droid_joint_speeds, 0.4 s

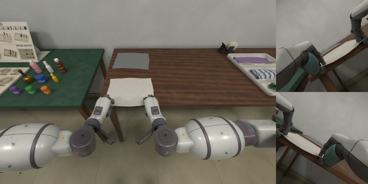R joints 86 47 -100 138 -32 -87 95, 585 -49 816, 66 9 -75, 74 8 67, 2, tips 21 44 154, 30 67 155, 6 65 155. L joints 82 63 -96 140 -35 -76 98, 584 156 817, 66 -6 -75, -74 7 -67, 4, tips 22 -41 153, 30 -65 155, 6 -65 154. Torso joints 374. Base. Head 0 49. Camera 233 0 1321, 66 0 -75, 0 -100 0

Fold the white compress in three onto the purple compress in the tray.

[0.00, 0.00, 0.00, 0.00, 0.00, 0.00, 0.00, 1.00, 0.001, 0.021, -0.006, 0.000, -0.014, -0.003, 0.001, -0.008, -0.004, 0.00, 0.00, 0.00, 0.00, 0.00, 0.00, 0.00, 1.00, 0.004, -0.039, -0.011, -0.001, 0.025, -0.010, 0.001, 0.010, -0.006, 0.000, 0.000, 0.000, 0.000, 0.00, 0.00]
